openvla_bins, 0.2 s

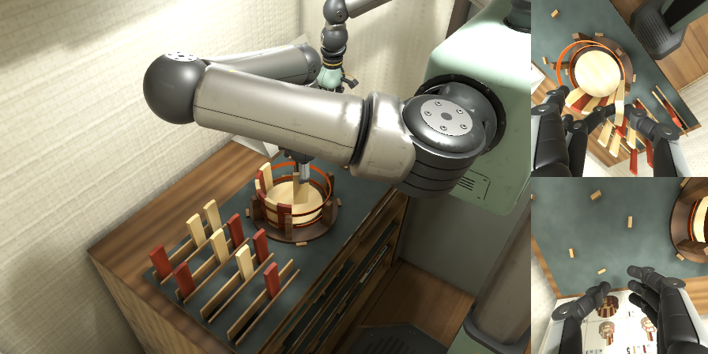R 206 -227 1323, 5 73 69, -69 52 -50, 24, tips 0 -22 145, 23 20 146, 0 20 146, -23 20 146. L 86 -7 1007, 4 64 77, 11 76 -64, 5, tips 0 13 145, 23 -78 145, 0 -10 146, -23 -77 145. Base. Camera 951, -5 -73 -68

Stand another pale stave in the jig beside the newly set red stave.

128 128 128 128 128 128 49 128 128 128 128 128 128 128 128 128 128 128 128 128 128 128 128 128 128 0 128 128 128 128 128 128 128 128 128 128 128 128 128 128 128
